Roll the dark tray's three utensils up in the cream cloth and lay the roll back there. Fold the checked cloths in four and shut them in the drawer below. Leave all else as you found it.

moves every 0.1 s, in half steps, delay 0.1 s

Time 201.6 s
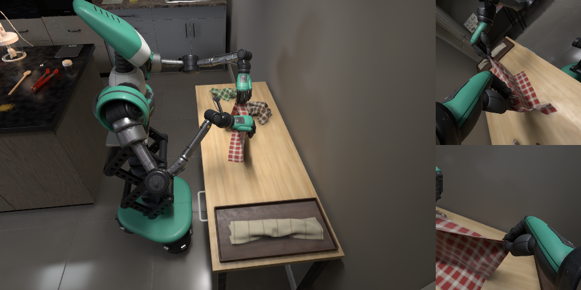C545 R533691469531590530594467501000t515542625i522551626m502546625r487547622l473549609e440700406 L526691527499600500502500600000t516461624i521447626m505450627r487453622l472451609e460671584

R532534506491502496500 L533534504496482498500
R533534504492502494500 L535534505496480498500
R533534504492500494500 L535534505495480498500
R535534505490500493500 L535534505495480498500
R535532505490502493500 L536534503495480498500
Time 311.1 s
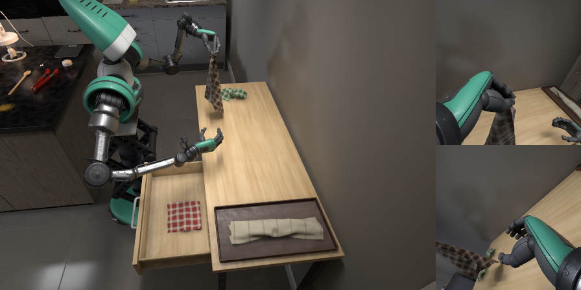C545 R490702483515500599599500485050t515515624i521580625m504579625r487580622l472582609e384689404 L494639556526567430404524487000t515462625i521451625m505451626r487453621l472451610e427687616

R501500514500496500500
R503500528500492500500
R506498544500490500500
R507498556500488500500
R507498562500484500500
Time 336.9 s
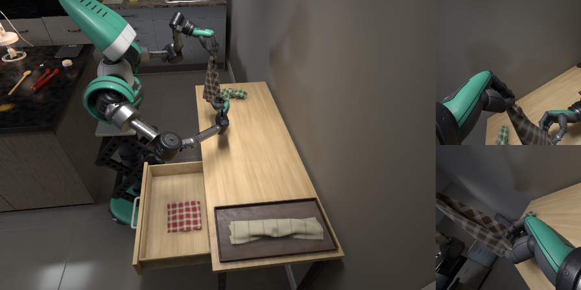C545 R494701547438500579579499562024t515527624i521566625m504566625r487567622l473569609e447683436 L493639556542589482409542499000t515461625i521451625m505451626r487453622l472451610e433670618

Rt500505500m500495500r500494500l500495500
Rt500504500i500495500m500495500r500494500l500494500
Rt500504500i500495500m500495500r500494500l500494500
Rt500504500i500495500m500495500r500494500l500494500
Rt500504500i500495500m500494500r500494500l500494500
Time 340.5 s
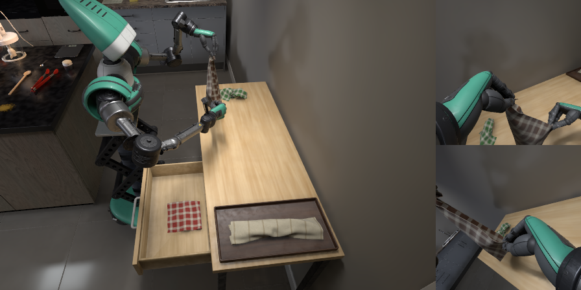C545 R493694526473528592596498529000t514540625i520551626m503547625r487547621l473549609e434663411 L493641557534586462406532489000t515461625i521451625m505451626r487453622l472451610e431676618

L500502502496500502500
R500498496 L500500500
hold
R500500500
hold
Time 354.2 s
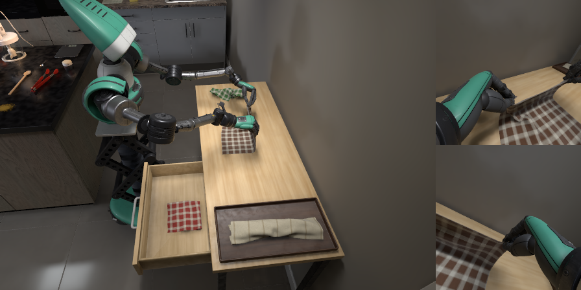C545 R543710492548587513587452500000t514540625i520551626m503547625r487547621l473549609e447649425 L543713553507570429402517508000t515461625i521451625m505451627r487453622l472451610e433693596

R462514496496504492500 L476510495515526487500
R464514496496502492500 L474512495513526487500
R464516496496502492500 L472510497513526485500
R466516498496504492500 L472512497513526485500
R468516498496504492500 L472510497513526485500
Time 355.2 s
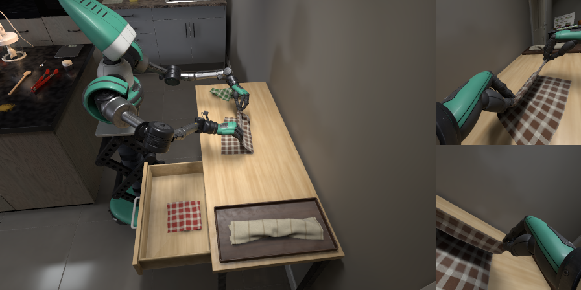C545 R525719490562579503579438499000t514540625i520551626m503547625r487547621l473549609e444655421 L529720551498586449425533557000t514460624i521451625m505450627r487453622l472451610e431695597

R474522495496504494500 L478518497509526482500
R476522497496504492500 L478520499509526482500
R476526497498504492500 L478522499509526482500
R478526497498504492500 L478522499507524482500
R478526497498504494500 L480524499505524480500
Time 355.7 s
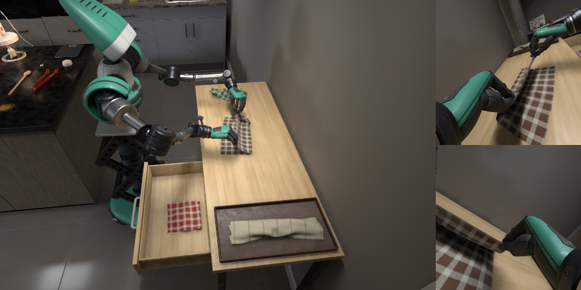C545 R519724489567575498575433498000t514540625i520551626m503547625r487547621l473549609e444660421 L524726550502590456446538575000t514459624i521451625m505449628r487453622l472451610e430696597

R478528499498504494500e507516512 L480524499505524480500
R480530499500504496500 L480526497505524480500
R482528499500504496500 L482528497505524480500
R484524499500502496500e494530502 L486524499503520484500
R490516499500502496500e492528498 L490516499501514488500
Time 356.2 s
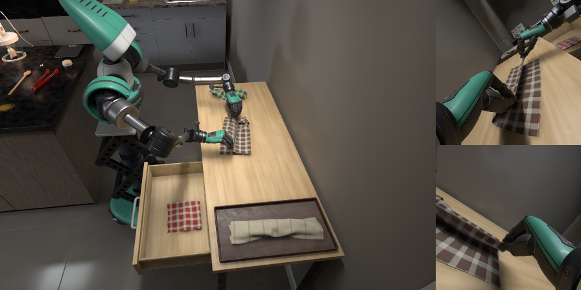C545 R514732489570572495571430496000t514540625i520551626m503547625r487547621l473549609e445665424 L519733550509591459470542586000t513459624i521452625m505448628r487453622l472451610e428698597

R494510498
L498502500
hold
hold
R496502498 L496502500500502500500
R492504498 L490506501
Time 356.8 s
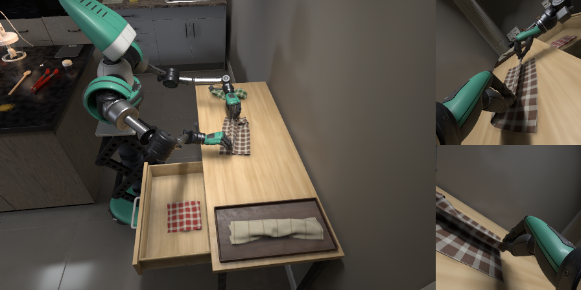C545 R513733489571571495571429496000t514540625i520551626m503547625r487547621l473549609e444669424 L518734550511591459476542587000t513459624i521452625m505448628r487453622l472451610e428699597

R486510499500502498500 L484510503502504500500
R484512499 L482512503502504500500
R484514499500502498500 L482514503500504500500
R484514499500502498500 L482514501500504500500
R484516499500502498500 L484516501500506500500
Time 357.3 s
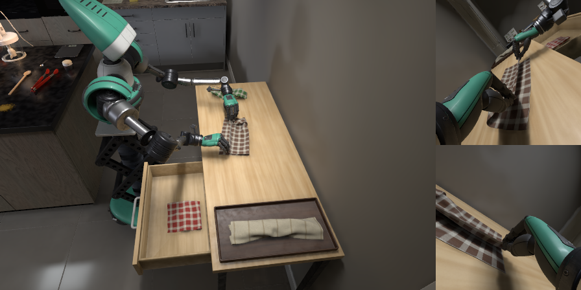C545 R509736488571570494570428495000t514540625i520551626m503547625r487547621l473549609e444671424 L515737550510591459479542588000t513459624i521452625m505448628r487453622l472451610e426701597

R484514499 L486518501500506500500
R488512501500502500500 L490514501500504500500
R490508501 L492508500
R496502500500502500500 L496504500500502500500
hold
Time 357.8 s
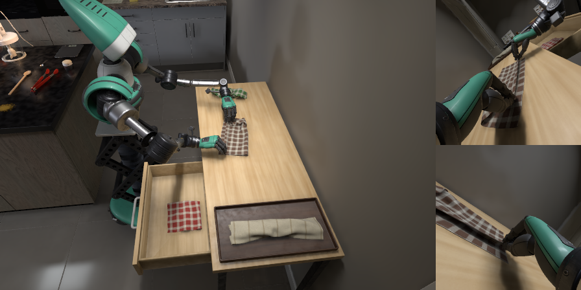C545 R506739488572569493569428494000t514540625i520551626m503547625r487547621l473549609e444674425 L512741550508591459482542589000t513459624i521452625m505448628r487453622l472451610e424702598

hold
hold
Rt504525489i500486494m501495497r500502501l499502501 Lt505478490i498512495m499510494r500498500l500499500
Rt502511495i501498498m501505499r500509501l498508501 Lt504491496i500498500m499500497r500492501l498493500
Rt501494499i500510500m500515500r500513501l499513501 Lt503507500i501488501m499493497r500485501l498482501
Rt499487499i499513499m500517500r500515500l500516500 Lt504513501i502483501m501490498r500482501l500483500
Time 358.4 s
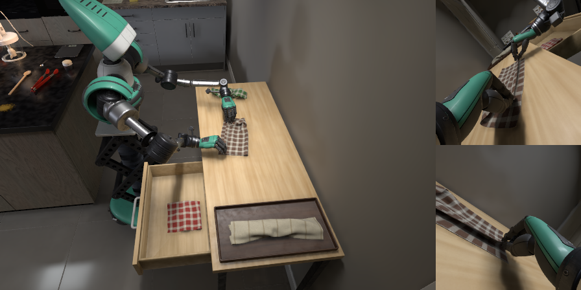C545 R506739488572569493569428493000t515541624i523553626m503550625r487552622l471553610e444674425 L512741550508591459482542589000t510460623i519451625m504446627r487448622l472447610e425702597

Rt500485500i498513499m501514500l501511500 Lt505514501i502484499m500487499r500486499
Rt500490501i500508500r500507500l501506499 Lt502510501i501490499m500491500r500493499
Rt500497500i500503500m501502500l501503499 Lt501503500i501497500m500496500r500499499
hold
Rt500501500i500499500 Lm500501500
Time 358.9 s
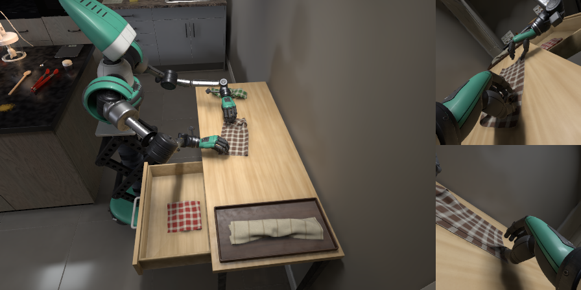C545 R506739488572569493569428493023t515528624i521566625m504566625r487565622l473567609e444674425 L512741550508591459482542589024t516473624i521434625m504434625r487433621l472432610e425702597

Lt499499500
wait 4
R494498498 L498500508
R488498497500500502500 L499500516502500500500
R482494495500500504500 L497498526506500500500
R480490493500500506500 L497496528508500500500
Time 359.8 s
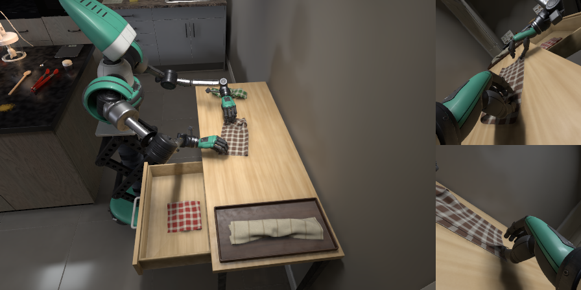C545 R504739488571570493570429493022t515528624i521565625m504565625r487566622l473568609e443674425 L511741552508591460482541589022t515472624i521434626m504435625r487434621l472432610e424702598

R482488493500498508500 L495494528508500502500
R486486493501494510500 L497492526508500502500
R490482493501490512500 L497488524510500501500
R490478493501486512500e468478462 L497484522512500501500
R492474494501486514500e464478460 L497478522512500503500
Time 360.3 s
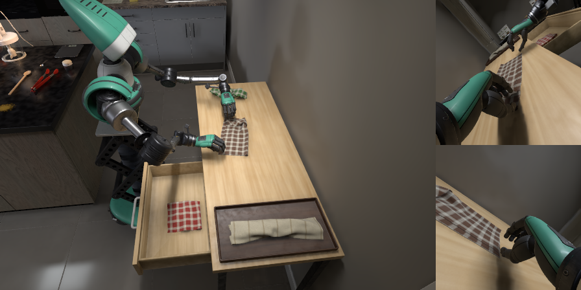C545 R500736486565576497576435497022t515528624i521565625m504565625r487566622l473568609e440670419 L510739559507594467482533592022t515472624i521434626m504435625r487434621l472432610e424701602

R492472494501486514500e464472460 L497474520512500503500
R496466494501486514500e466466464 L497470520512500501500
R496466494501486514500e466466468 L497468516512500501500
R498470496501488512500 L497472512510500501500
R500478498500492508500 L498480508506500502500
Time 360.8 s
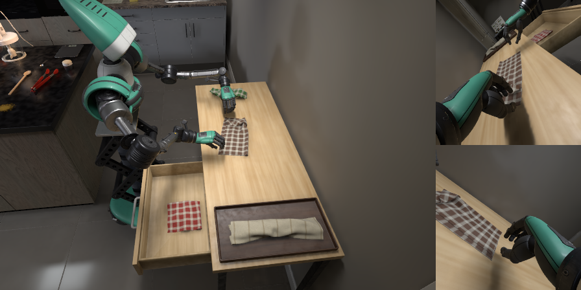C545 R498728485555583504583445507022t515528624i521565625m504565625r487566622l473568609e431662409 L510732564505597478481523595022t515472624i521434626m504435625r487434621l472432610e424698606

R500488500500496504500 L498488504
L500496500
R500500500
hold
R500500500500498500500t500497500i500503500m500503500r500503500l500503500 Lt500497500i500504500m500503500r500502500l500504500
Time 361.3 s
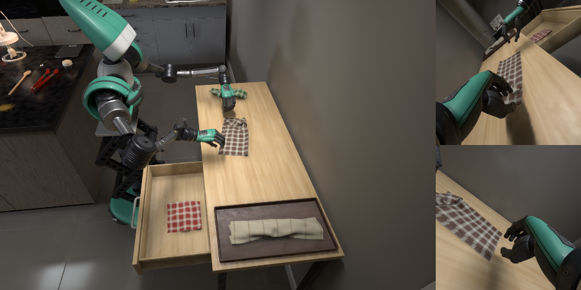C545 R498726485553585506584447509022t515528624i521565625m504565625r487566622l473568609e428660407 L509730565504598479481521596022t515472624i521434626m504435625r487434621l472432610e424697607

R502500502498494502500t500496500i500504500m500504500r500504500l500504500 L500498494502500500500t500495500i500506500m500505500r500505500l500506500
R506500504496488506500 L501498488i500506500m500505500l500506500
R510498507497480510500 L503498482502500500500t500496500i500506500m500505500r500505500l501506500
R515498511495474512500 L503500478502500502500t500496500i500506500m500505500r500505500l501507500
R515498511495472512500 L503498476504500502500t500496500i500506500m500505500r500505500l500506500
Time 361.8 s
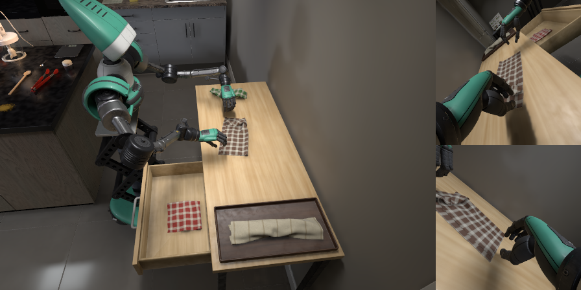C545 R500726486548588509585452519030t515525624i521569625m504569625r487570622l473572609e427659406 L510730563504598480481520596010t515466624i521441626m504441625r487439621l472440610e425697606

R515500511495472512500 L503498476t500496500i500507500m500505500r500505500l500506499
R515500513495472512500 L503498476502500500500t500496500m500505500r500505500
R515500515495472512500 L503500476502500500500t500495500m500505500r500505500
R515498515495472514500 L503500478504500500500t500495500r500504500
R515500515493472514500 L503500478t500498499i499502499m500501499r500503500e508494496
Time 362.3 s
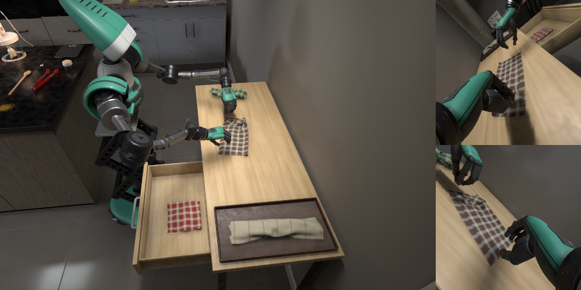C545 R503727490536592514583462541030t515524624i521569625m504569625r487570622l473572609e427655406 L511730557503598483481518597000t515461625i522449626m504448626r487446622l472447609e427697603

R515500515493472512500e521478513 L503498476502500500500t501491497i499506498m500503499
R513502517495472512500e527476521 L503498478502500500500t502483493i499510496m500505498
R513502519495472514500e535462528 L503498478504500500500t501488496i499507497m500503499
R513500517495474512500e544442542 L501500480t501497499i499503499m500501500e506498494
R511502513494478508500e540442544 L501504484502500502500i499503499m501500500e505502490
